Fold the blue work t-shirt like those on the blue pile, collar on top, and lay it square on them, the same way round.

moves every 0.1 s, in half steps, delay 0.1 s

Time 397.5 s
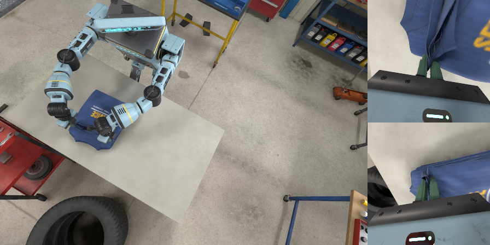C566 R374786353498600496536504593014e368730432 L429786336498600495536505593011e493729384

R494494489484500508500 L497494486485500505500
R497486492484500508510 L496486489483500506512
R497484491483500506500 L496484489481500506500
R496486487481500506512 L494486487482500508511e526484496
R495488485481500506500 L493488485484500508500
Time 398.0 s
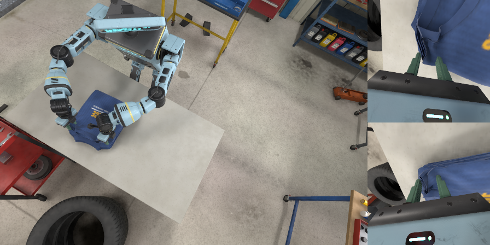C566 R372783350493598482536519591043e361728435 L428783333493598481535520591044e498727383

R495486485483500506500 L495486485483500506500
R492492484485500507500 L495492485483500506500
R492494482485500507500 L494494481485500505500
R494498481485500505500 L494496481485500505500
R492498482485500505500 L492496484485500507500
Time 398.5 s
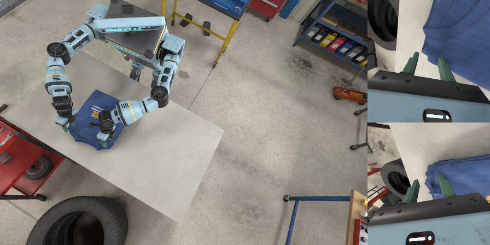C566 R371781346487594467534535587048e357726438 L427781328488594467534535587048e502724382

R493498485487500504500 L493498485487500506500
R495498485489500504500 L495500485491500503500
R495500485491500503500 L497502484492500503500
R496502487492500503500 L495502485492500503500
R496502487493500504500 L496500487491500503500
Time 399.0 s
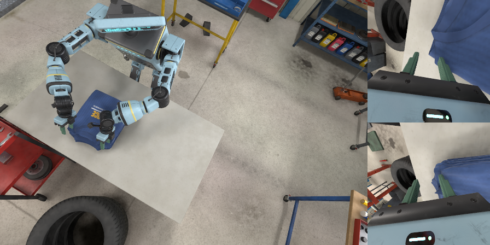C566 R369780342484589457533545583048e355727439 L425781324484589458532545583048e504725382

R496498487493500504500 L494496489491500503500
R497486491492500503500 L497484491492500503500
R496470495492500503500 L497470492494500502500
R497462497494500502500 L499462496494500502500
R499462498496500501500 L500462500
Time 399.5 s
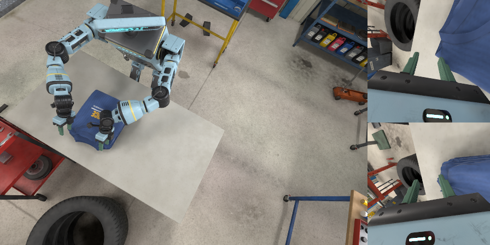C566 R368775339481585451531552579048e354725439 L424775321481585451531552580048e504723382

R506462511500500500500 L504462511
R510460524504500499500 L508460525504500499500
R511458532506500498500 L511458532506500500500
R513458533 L513458533506500500500
R513458533504500499500 L513458533506500498500
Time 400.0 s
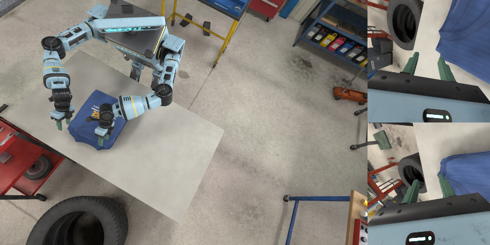C566 R370765344482586453531551580048e352720441 L426766327482586453531550581048e508718382

R512462530506500498500 L511462532
R506476519 L506476519504500499500
hold
hold
hold
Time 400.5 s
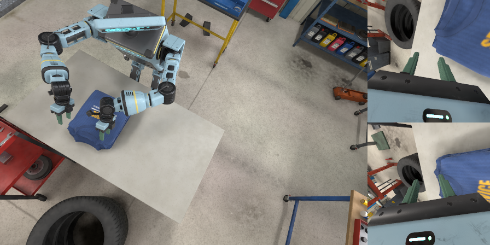C566 R372759349482588455532548582048e349715444 L428759332483588456532548582048e511713382

hold
hold
hold
L501500502
hold
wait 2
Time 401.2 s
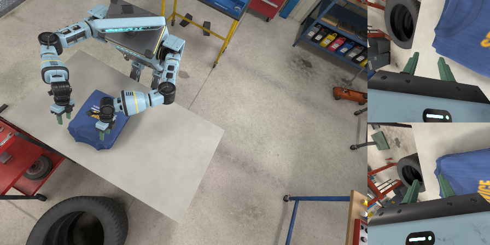C566 R372759349482588455532548582048e349715444 L428759332483588456532548582048e511713382

R502516506507500496490 L499518503508500497490
R504534511515500493481 L499534504513500494481
R504542513519500494500 L500544506516500492500
R503540514519500494490 L502542506517500494487
R505540515516500492500 L503540508519500494500
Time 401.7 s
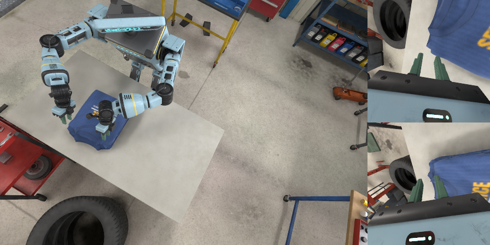C566 R373767352487593466534536587019e351719442 L428767333487593466533537587020e508717382

R505540515516500492491 L501540508519500494490
R503540514517500494500 L501540508517500494500
R503540514519500494490 L503542508516500492491
R504540513519500494500 L503540508516500492500
R504538513516500492500 L502538506517500494500
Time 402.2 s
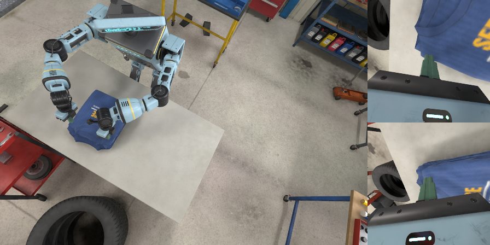C566 R374777355492598480535521591000e353723440 L429777335493598480535521591000e503722382

R503528508 L501530504
R501522504504500499500 L501522502504500499500
R501516502 L500518500
R500516500 L500516500
R498518501 L500518500
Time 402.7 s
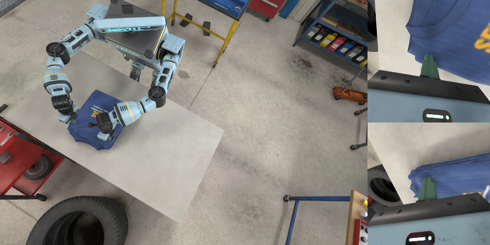C566 R374783357495599486536515592000e355727438 L429784336494599487536514592000e499726383

R500518500 L500516500
R500510500 L500510500
hold
hold
hold
R500504500 L500504500
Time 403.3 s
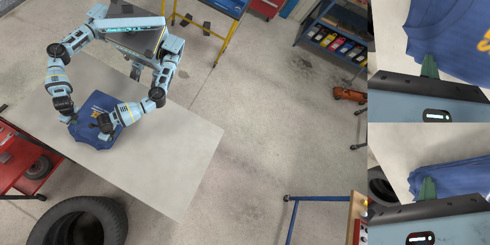C566 R374786357495599486536515592000e355728438 L429786336494599487536515592000e499728382

R499506498 L499506498
hold
R499504496 L499502496
R498504494 L497502492
R497504492 L497502492
